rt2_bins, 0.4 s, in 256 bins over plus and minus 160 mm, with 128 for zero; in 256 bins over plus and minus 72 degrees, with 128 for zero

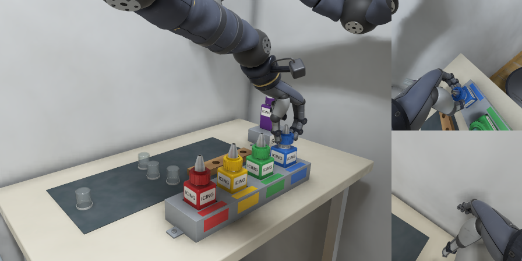R 680 -190 314, 0 0 -100, 100 0 0, 96, tips 15 -12 123, 21 106 124, 4 106 125, -13 107 122, -28 104 102. L 382 -131 108, 0 0 -100, 19 98 0, 30, tips 16 -25 124, 24 -69 125, 6 -70 125, -9 -41 57, -21 -41 52. Camera 21 504 374, 67 -66 -34, -70 -72 0

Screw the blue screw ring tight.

0 128 128 128 128 128 128 0 128 128 128 128 128 128 128 128 128 128 128 128 128 128 128 128 128 128 127 129 99 215 128 128 128 128 128 128 128 128 128 128 127 127 128 128 128
